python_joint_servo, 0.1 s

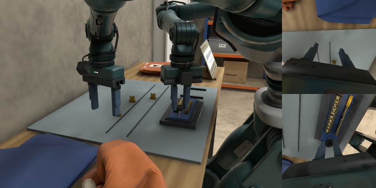R joints 81 -10 -100 105 -101 84 -5, 232 120 74, 0 0 -100, -85 -52 0, 24. L joints 106 53 -123 113 -89 68 -48, 414 246 90, 0 0 -100, 97 -25 0, 68. Torso joints 392. Base. Camera 98 796 355, 33 -88 -34, -94 -35 -1
right.servo_j([1.417, -0.180, -1.751, 1.833, -1.758, 1.466, -0.084])
right.gripper.move(0.024)
left.servo_j([1.848, 0.931, -2.148, 1.971, -1.550, 1.183, -0.838])
left.gripper.move(0.068)
torso.move(0.392)
base.move(0.000, 0.000, 0.000)

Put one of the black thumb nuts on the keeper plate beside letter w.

right.servo_j([1.414, -0.179, -1.756, 1.831, -1.762, 1.463, -0.086])
right.gripper.move(0.020)
